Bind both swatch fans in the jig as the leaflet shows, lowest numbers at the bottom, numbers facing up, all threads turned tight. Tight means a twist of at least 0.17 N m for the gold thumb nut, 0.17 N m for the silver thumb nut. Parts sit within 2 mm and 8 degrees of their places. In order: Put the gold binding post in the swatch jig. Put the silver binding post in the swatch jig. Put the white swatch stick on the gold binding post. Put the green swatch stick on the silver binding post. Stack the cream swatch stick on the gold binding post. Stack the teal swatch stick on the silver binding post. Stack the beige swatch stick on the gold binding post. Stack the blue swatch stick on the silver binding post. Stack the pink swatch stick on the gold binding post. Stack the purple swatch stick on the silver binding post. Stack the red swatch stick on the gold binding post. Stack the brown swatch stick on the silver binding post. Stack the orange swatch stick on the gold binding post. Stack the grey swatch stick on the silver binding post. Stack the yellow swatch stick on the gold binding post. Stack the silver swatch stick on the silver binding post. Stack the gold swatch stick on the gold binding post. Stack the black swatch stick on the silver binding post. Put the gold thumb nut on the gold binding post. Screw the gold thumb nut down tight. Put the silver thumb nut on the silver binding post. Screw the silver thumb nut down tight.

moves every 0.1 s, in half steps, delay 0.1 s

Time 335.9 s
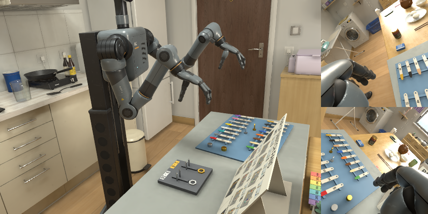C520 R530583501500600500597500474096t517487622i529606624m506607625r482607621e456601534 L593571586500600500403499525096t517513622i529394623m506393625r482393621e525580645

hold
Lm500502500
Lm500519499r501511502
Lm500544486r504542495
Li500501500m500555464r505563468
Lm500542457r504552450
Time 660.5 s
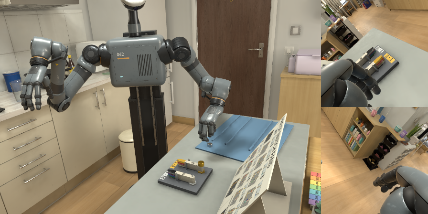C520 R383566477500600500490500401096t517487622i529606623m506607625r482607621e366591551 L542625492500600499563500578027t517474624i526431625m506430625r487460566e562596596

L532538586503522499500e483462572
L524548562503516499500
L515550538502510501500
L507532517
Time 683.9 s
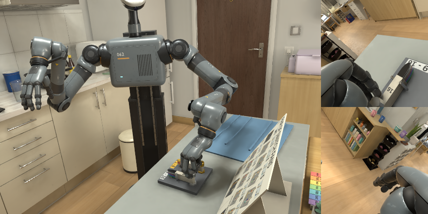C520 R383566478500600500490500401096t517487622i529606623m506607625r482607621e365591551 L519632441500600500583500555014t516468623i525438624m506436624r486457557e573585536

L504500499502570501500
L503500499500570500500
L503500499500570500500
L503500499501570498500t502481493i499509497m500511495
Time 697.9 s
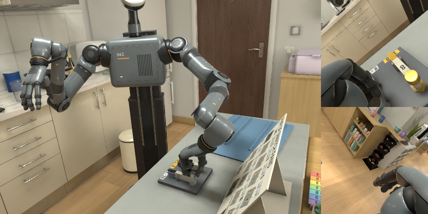C520 R383566478500600500490500401096t517487622i529606623m506607625r482607621e365591551 L520632440500600500584500446015t516470623i525438624m506438624r486457556e557572508

L503500499500494500500t500501500i500499500m500499500
L500500500500458500500t500502500i500499500m500499500
L500498500500420500500t500502500i500498500m500498500
L505496504500402500500t500502500i500497500m500498500
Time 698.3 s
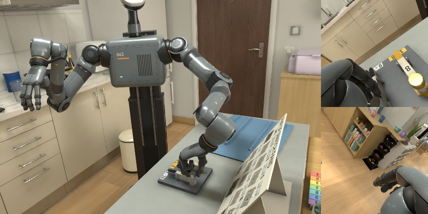C520 R383566477500600500490500401096t517487622i529606623m506607625r482607621e365591551 L519633440500600500590500457019t516472623i525436624m506436624r486457556e559573510

L503498505499400502500t500504500i500496500m500496500
L498498506499396502500t500503500
L495498503499398502500i500499500
L493498502497398501500
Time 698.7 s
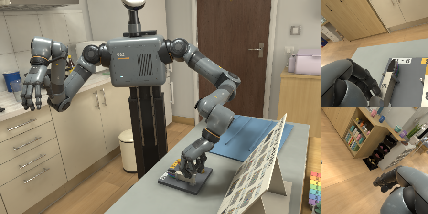C520 R383566478500600500490500401096t517487622i529606623m506607625r482607621e366591551 L520632441501600501596499529026t516475623i525433624m506432624r486457556e573577527

L493500502497400501500
L493500502497398501500m500501500
L494500500497398501500
L494498498497398501500
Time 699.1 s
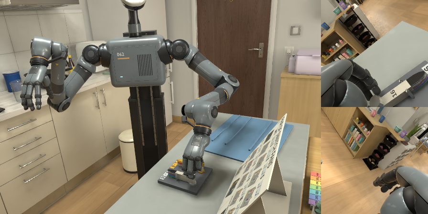C520 R383566478500600500490500401096t517487622i529606623m506607625r482607621e365591551 L519632441500600501542499591027t516475623i525432624m506432624r486457556e575583539

L494498498498398499500
L496500499499396497500
L497500497499398497500
L497498497498398499500
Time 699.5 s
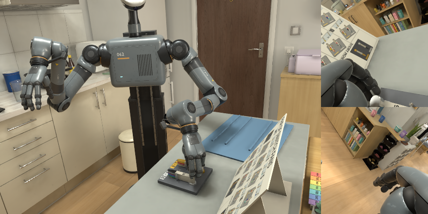C520 R383566478500600500490500401096t517487622i529606623m506607625r482607621e365591551 L518632441499600501477499597026t516475623i525433624m506432624r486457556e561597540

L497498495501398498500e407520450
L499498496501398498500
L499498496501406498500
L498500499501440498500i500499500m500498500r500501504
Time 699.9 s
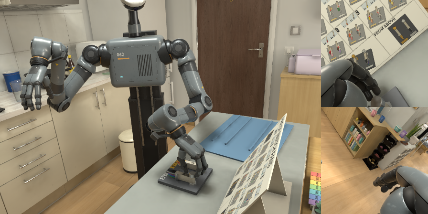C520 R383566478500600500490500401096t517487622i529606623m506607625r482607621e365591551 L518632440499600500412499547026t516475623i525433624m506432624r486457556e542602531

L497500501501478498500t501501500i500498500r500502506
Li500498501m500498500r500502506
Lt500501501r500501505
Lt500499501i500501501m500502501r500500505
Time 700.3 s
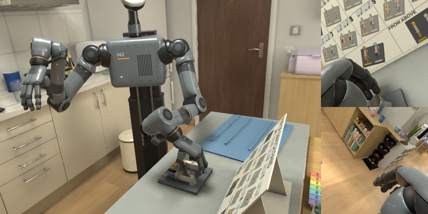C520 R383566478500600500490500401096t517487622i529606623m506607625r482607621e365591551 L518632440500600500405500531029t517476623i526431624m506431624r487459562e534602527

L501498498t500496500i500505500m500505500
L501498496t500495500i499506500r500500502
Lt500495500i499506500m500506500
Lt500496500m500504500
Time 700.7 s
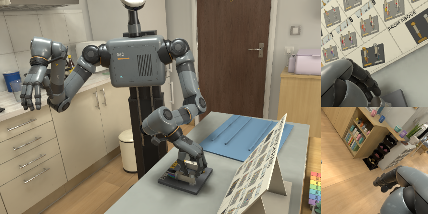C520 R383566478500600500490500401096t517487622i529606623m506607625r482607621e365591551 L518632439500600500405500531021t517473623i525435625m506435625r487460567e534601526

L502502501t500496500
L500502500500504500500t501488496i499507497m500505497r500500499
L498502499500526500500t503477492i499512496m500511495r500500497
L497502501500552500500t503476491i499512495e552502527
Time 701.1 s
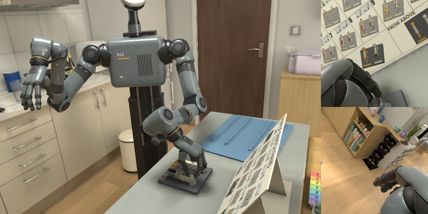C520 R383566478500600500490500401096t517487622i529606623m506607625r482607621e365591551 L518632439500600500405500532017t517471624i525438625m506437625r487460567e534601526

L499500504500564500500t502478492i499512496r500500497
L501502504500566500500t502480493r500500497
L499502502500564500500r500500497
L499502502500564500500t502481494r500500497
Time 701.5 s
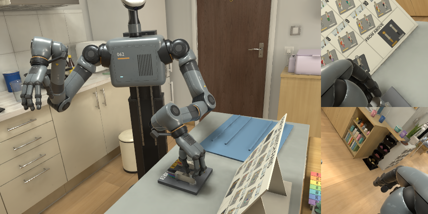C520 R383566478500600500490500401096t517487622i529606623m506607625r482607621e365591551 L518632439501600500428500569014t517469623i525438624m506437624r487460563e546601533

L499502502499564502500t501482494i499511496m500509496r500500497e562484528
L501502503499564502500t501483495i499510497
L501502503500566500500t501484495m500508497r500499498
L501502503502566501500t501485495r500499498
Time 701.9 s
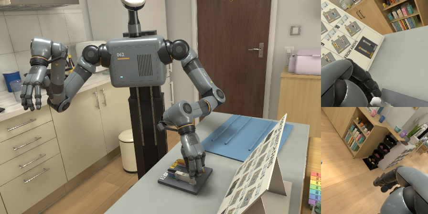C520 R383566478500600500490500401096t517487622i529606623m506607625r482607621e365591551 L518632440501600500474501597015t517469623i525438624m506438624r487459559e559598539

L501502503502564501500i499509497
L501502503499564502500r500499499
L503502503499564502500
L503502503502564501500t502483495i499510497r500499499
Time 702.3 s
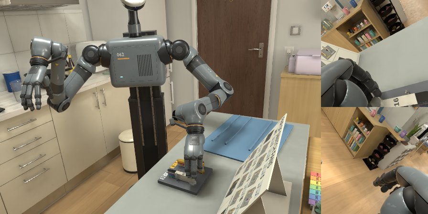C520 R383566478500600500490500401096t517487622i529606623m506607625r482607621e365591551 L518632440500600499523501597015t517469623i525438624m506437624r487458557e569591541

L504502501502564501500m500509497
L504502499502566501500
L504502499502564501500
L504502501502560501500
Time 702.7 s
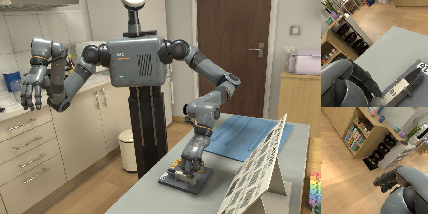C520 R383566478500600500490500401096t517487622i529606623m506607625r482607621e365591551 L518632441500600499561500579015t517469623i525438624m506438624r486457556e576581537

L502502501502538501500
Lt501485495i499509497m500508497
hold
L502500501500500500500m500507497
